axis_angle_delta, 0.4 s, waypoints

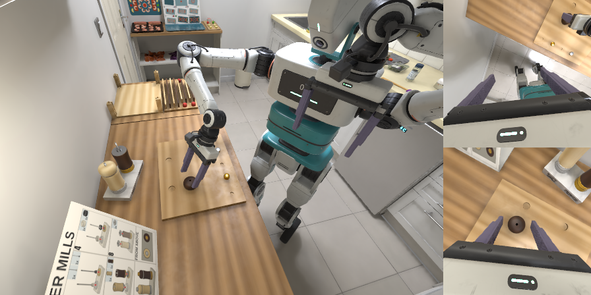R 526 -190 73, 43 -9 -90, -20 -98 0, 78. L 345 140 382, 0 0 -100, 0 -100 0, 128. Base. Camera 804 203 719, -53 -46 -71, -68 73 4

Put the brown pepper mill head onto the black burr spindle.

right position: 0.0 0.0 -3.9; rotation: 0.09 -0.89 0.44 0.1
left position: 0.0 0.0 0.0
base: 0.0 0.0 0.0
